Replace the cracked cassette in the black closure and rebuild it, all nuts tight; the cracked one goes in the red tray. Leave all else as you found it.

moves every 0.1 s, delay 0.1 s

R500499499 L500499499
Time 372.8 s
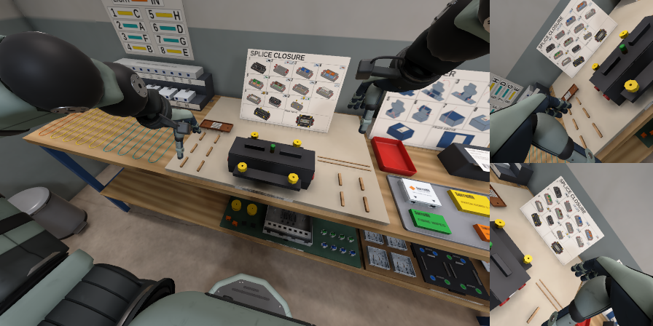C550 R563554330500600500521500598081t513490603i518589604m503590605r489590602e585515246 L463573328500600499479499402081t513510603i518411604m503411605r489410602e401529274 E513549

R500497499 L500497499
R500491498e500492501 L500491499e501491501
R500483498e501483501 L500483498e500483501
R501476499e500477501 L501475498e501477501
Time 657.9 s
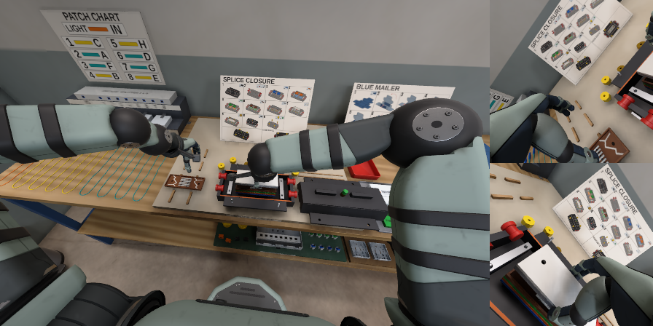C550 R510622335500600500509500600053t513506604i519572605m505572605r492536547e558536290 L455606340500600500490500400069t513501604i520420605m506420605r491466555e405530276 E506549

R501502498
R501503499
R501504499e501507504
R501505499
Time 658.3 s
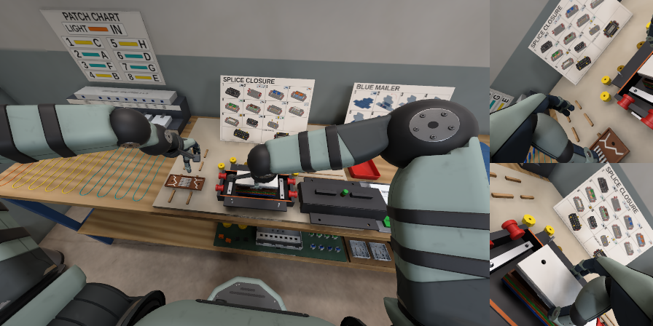C550 R510623335501600500509500600053t513506604i519572605m505572605r492536547e557537290 L455606340500600500490500400069t513501604i520420605m506420605r491466555e405530276 E506549

R501505499
R501505499
R501505498
R501504499
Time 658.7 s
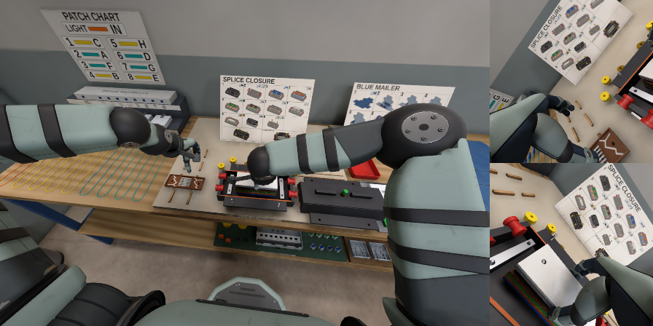C550 R510626335500600500510500600053t513506604i519572605m505572605r492536547e557539291 L455606340500600500490500400069t513501604i520420605m506420605r491466555e405530275 E506549

R501504499
R501504499
R501504498
hold
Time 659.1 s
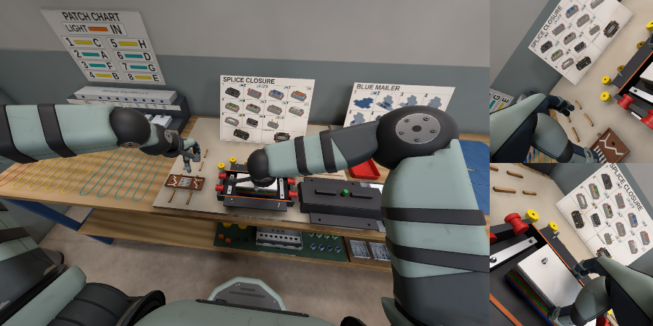C550 R510628335500600500509500600053t513506604i519572605m505572605r492536547e557540292 L455606340500600500490500400069t513501604i520420605m506420605r491466555e405530275 E506549

R501501499
R501499499
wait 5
Rt500508500i500496500m500497500
Rt499500500i500500501m500499500
Rt500499500i500501500m500501500
hold
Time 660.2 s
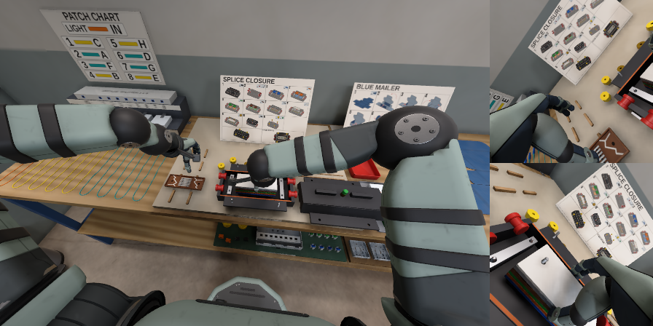C550 R510628335500600500510500600056t512504604i520573605m505573605r492536547e557540292 L455606340500600500490500400069t513501604i520420605m506420605r491466555e405530276 E506549

Rt500499500i500501500m500501500
Ri500501500m500501500
Rt500495500i500505500m500505500
Rt500494500i500506500m500506500r500499504
Rt500496500r500498505
Rr500498506
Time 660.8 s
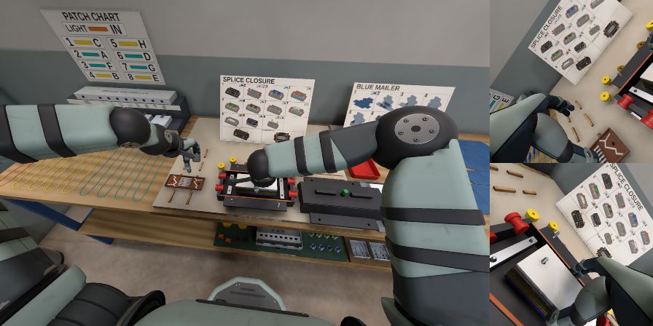C550 R510628335500600500510500600067t512499604i520579605m505578605r492535549e557540292 L455606340500600500490500400069t513501604i520420605m506420605r491466555e405530276 E506549

Rr500499505
hold
hold
Rr500500501
R501498499
